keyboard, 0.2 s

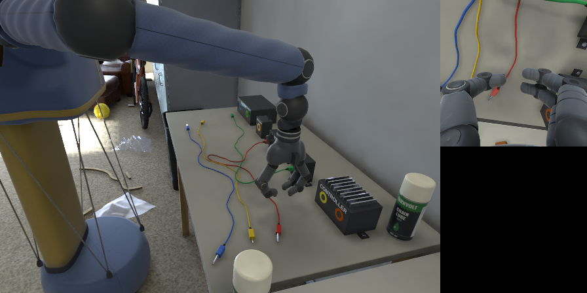R 179 509 674, 0 100 0, 92 0 39, 26, tips 0 -25 158, 15 24 160, -15 24 160. Base. Camera 571, 0 47 88, 100 -1 0

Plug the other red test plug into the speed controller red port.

> a5 f3 s21 e12 x1
